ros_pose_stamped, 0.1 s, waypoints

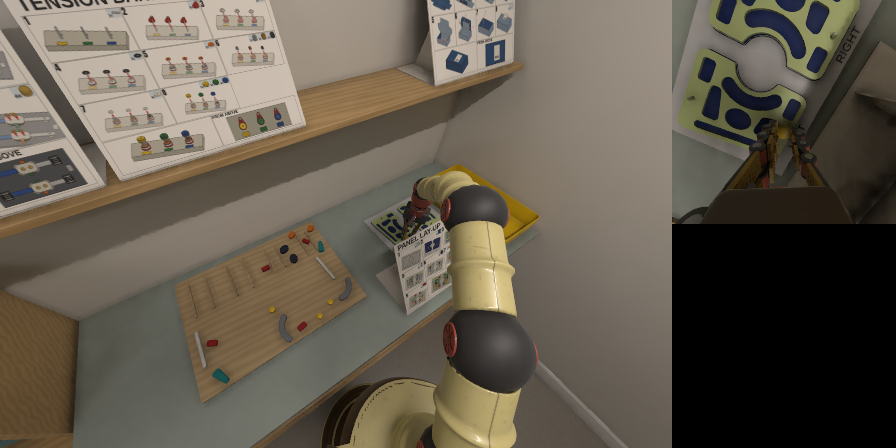R 750 19 45, 0 0 -100, -29 -96 0, 18. Base. Camera 58 207 904, 62 12 -77, 19 -98 0
pose: {position: {x: 0.7503, y: 0.0192, z: 0.0453}, orientation: {x: -0.989, y: 0.148, z: -0.002, w: 0.001}}
gripper: {position: 0.0177}
base: {forward: 0.0000, left: 0.0000, turn_left: 0.000}

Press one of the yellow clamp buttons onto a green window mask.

pose: {position: {x: 0.7504, y: 0.0197, z: 0.0468}, orientation: {x: -0.989, y: 0.147, z: 0.001, w: -0.003}}
gripper: {position: 0.0088}
base: {forward: -0.0005, left: 0.0004, turn_left: 0.000}
